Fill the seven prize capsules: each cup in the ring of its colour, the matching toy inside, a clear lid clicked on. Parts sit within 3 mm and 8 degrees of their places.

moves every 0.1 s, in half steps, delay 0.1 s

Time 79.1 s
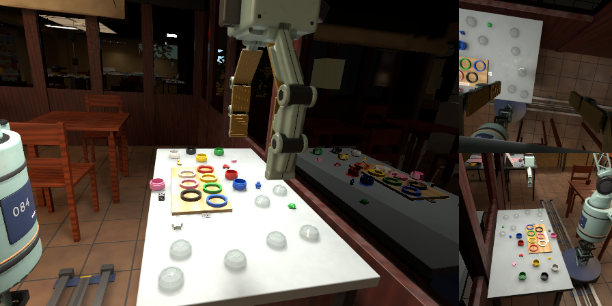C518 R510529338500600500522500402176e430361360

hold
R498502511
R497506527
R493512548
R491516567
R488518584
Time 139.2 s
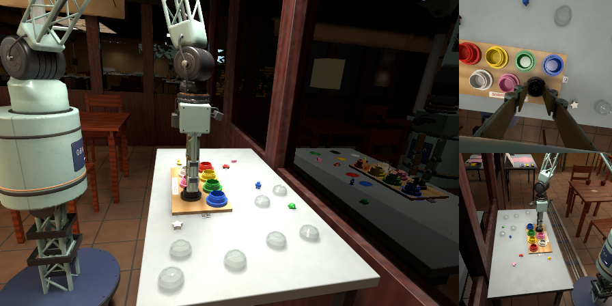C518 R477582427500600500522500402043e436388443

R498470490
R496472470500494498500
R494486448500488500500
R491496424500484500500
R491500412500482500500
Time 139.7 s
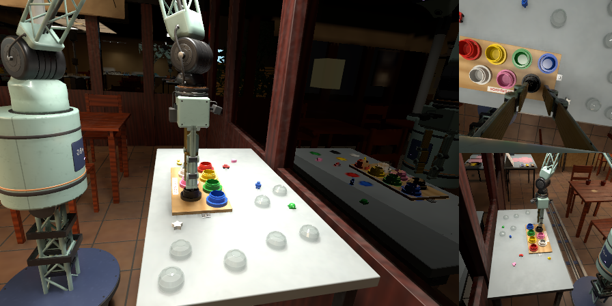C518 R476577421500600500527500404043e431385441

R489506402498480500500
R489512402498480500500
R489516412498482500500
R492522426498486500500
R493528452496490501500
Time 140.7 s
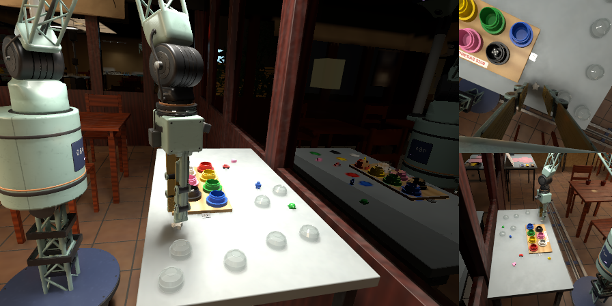C518 R472584390500600501548500412043e429394418

R500520500498498500500
R500536502
R500538502
R500526500500498500500
R500514498
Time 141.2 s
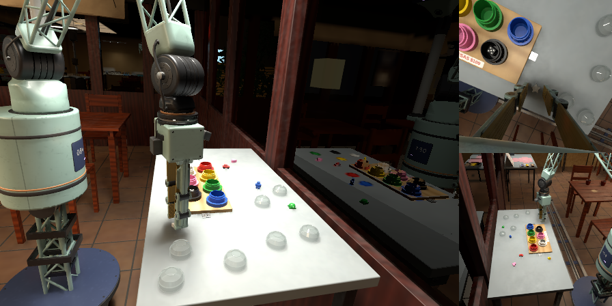C518 R472590390500600500549500413043e432397417

hold
hold
R500498500498500500482
hold
R500500502500500500500
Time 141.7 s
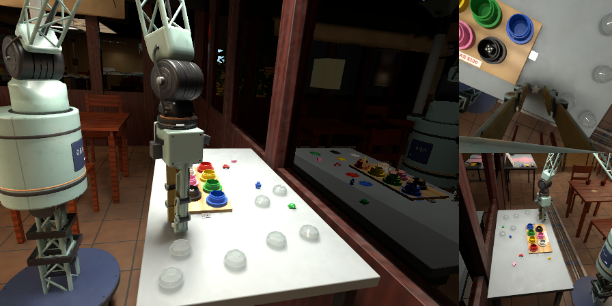C518 R472592390500600499550500413043e433399417

hold
hold
hold
R498480500500500500496
R499460506
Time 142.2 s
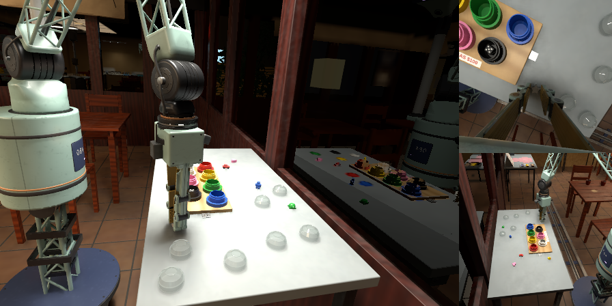C518 R472592390500600499550500413028e433399417

R497450527
R497458549
R496464574
R493468591502500502500
R493476601
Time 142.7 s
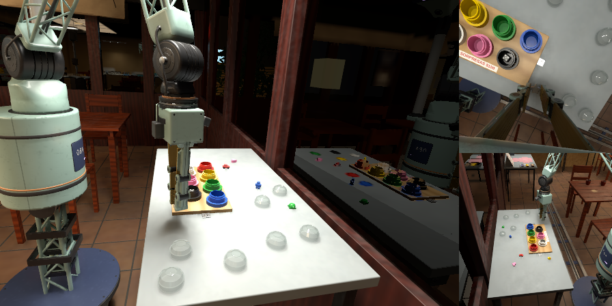C518 R472580402501600498550498413028e429387430

R493482603
R493490603
R491492603
R492494605
R492496607
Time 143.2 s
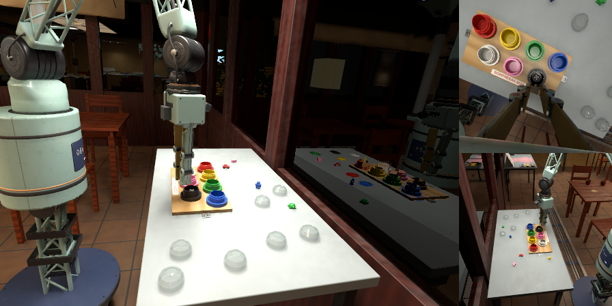C518 R470576427500600498550498413028e430382445

R492498607
R492500605
R493502601
R492506597
R494510583
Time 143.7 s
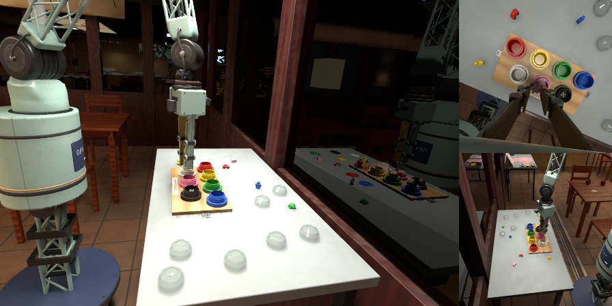C518 R468576457500600498550498413028e433379467

R496514564
R499524535
R499530515
R500522502
hold
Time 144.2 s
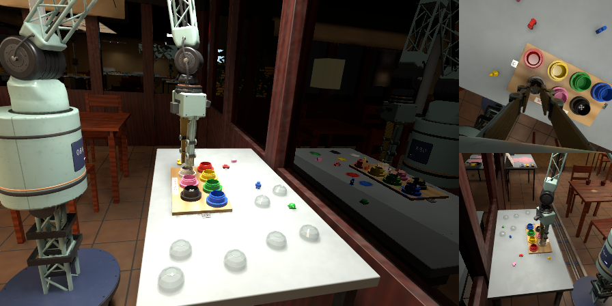C518 R467580469500600499550500413028e437382473

hold
hold
R500506500
R502510502
R502508502
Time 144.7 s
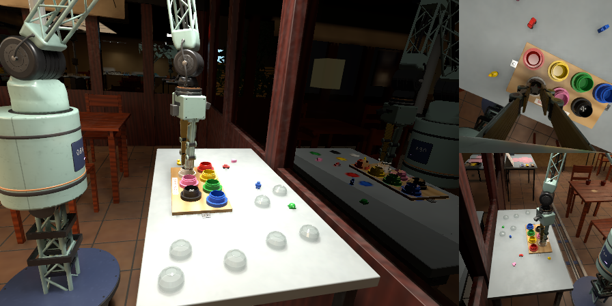C518 R467581469500600500550500413028e438383472

R500502500500500500515
hold
hold
hold
hold
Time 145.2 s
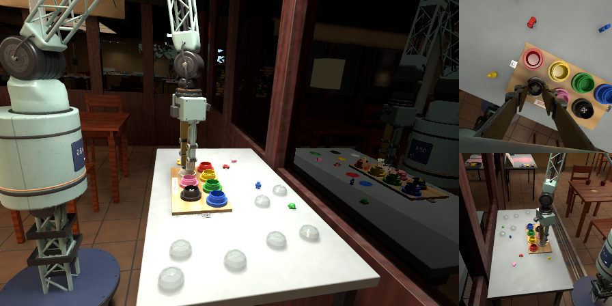C518 R467583469500600500550500413043e439383472

hold
R505484503
R510472510500504500500
R523474522500510500500
R539486535500516500500
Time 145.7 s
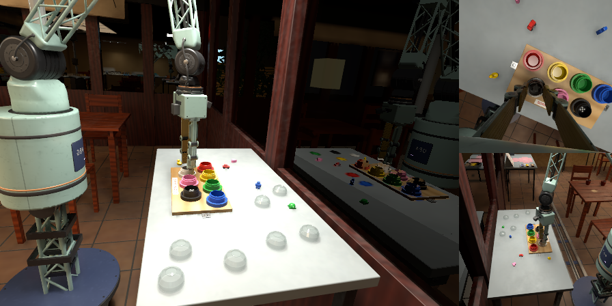C518 R468579470500600500549500413043e437381473

R559494550500522500500
R569496560500526500500
R576502565500528500500
R576504565502528498500
R576508567502530498500
